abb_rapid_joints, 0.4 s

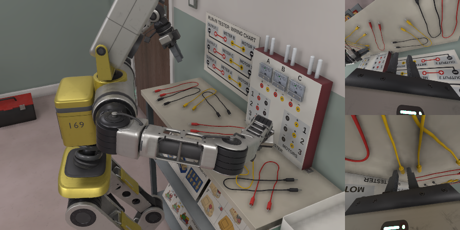R joints 84 22 -101 77 101 -43 -24, 539 18 19, 17 55 -82, -95 30 0, 23. L joints 145 106 -104 129 100 -101 10, 312 387 244, 44 -15 -88, 31 95 0, 23. Torso joints 343. Base. Camera 111 -972 798, 10 85 -52, 99 -13 -1
T_ROB_R: MoveAbsJ [83.6,22.0,-100.9,76.9,101.3,-42.7,-24.1], vmax, fine, tool0;
T_ROB_R: g_MoveTo 23.5;
T_ROB_L: MoveAbsJ [145.2,105.5,-104.5,128.6,100.3,-101.2,9.9], vmax, fine, tool0;
T_ROB_L: g_MoveTo 22.8;
Set_torso [343.4];
Set_base [0.0,0.0,0.0];

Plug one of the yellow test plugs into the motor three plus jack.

T_ROB_R: MoveAbsJ [82.8,21.8,-100.9,76.4,101.0,-42.3,-24.6], vmax, fine, tool0;
T_ROB_L: MoveAbsJ [145.2,105.4,-104.5,128.5,100.3,-101.2,9.9], vmax, fine, tool0;
Set_base [-0.2,0.0,0.0];
